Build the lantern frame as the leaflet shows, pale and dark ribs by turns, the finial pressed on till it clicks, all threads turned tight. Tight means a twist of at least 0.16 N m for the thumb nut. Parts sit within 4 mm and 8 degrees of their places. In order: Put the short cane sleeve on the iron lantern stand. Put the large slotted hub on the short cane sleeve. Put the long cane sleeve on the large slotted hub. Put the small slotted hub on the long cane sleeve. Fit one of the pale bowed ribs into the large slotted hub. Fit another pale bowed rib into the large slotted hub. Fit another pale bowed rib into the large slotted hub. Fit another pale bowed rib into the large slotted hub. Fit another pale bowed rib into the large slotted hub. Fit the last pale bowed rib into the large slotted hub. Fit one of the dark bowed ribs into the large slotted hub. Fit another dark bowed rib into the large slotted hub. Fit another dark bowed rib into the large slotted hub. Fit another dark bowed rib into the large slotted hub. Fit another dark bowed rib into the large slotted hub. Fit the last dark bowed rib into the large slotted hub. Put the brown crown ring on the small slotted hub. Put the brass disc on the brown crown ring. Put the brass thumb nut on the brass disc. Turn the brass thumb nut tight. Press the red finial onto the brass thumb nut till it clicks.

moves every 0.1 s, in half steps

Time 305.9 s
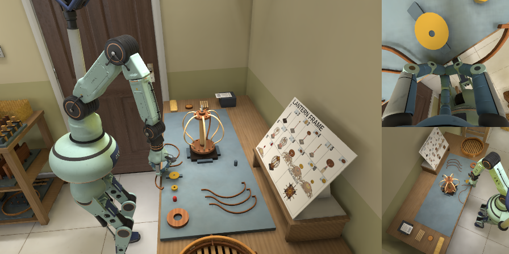C532 R461707480500600500411500455003t500492632i506504632m488507632e438561491

R500500500500500502500
R500500500
hold
hold
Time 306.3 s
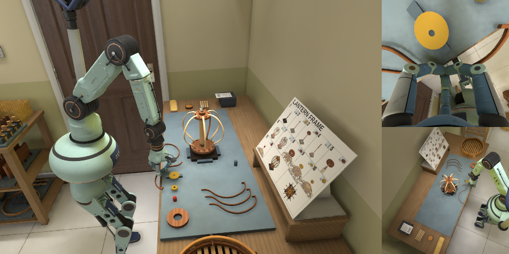C532 R461707480499600500411499455003t500492632i506504632m488507632e438561491

R500508500498504498500
R500516498496506496500
R500516498
R500514500498502500500
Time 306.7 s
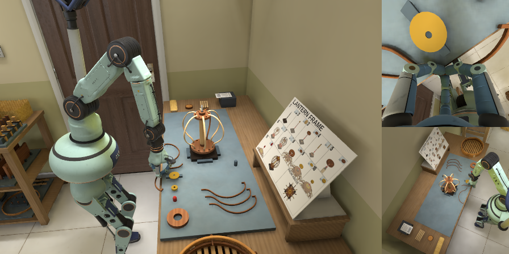C532 R461710480501600498409500458003t500492632i506504632m488507632e440563491

R500510500
Rt500506496i492495493
Rt500501498i497498496m506497496
Rt500493500i505503499m499500499
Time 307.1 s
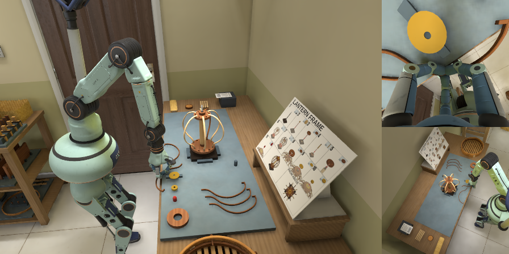C532 R460711480501600498409499458003t500492631i506503631m488507632e441564491

Rt500488501i511507501m495503501
Rt500488501i512508501m493504501
Rt500490501i510507502
Rt500493501i505503501
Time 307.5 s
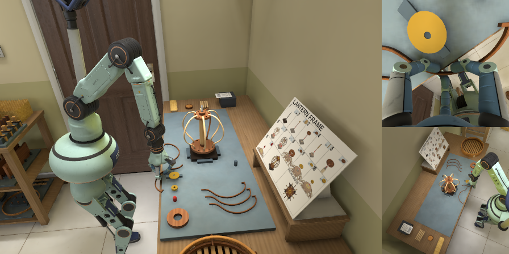C532 R460711480501600498409499458025t500479632i518510632m482510632e441564491

Ri501501500m499500500
hold
Rt500498501i499500500
Rt500499501m501500500
Rt500500502
Rt500501502
R500498500
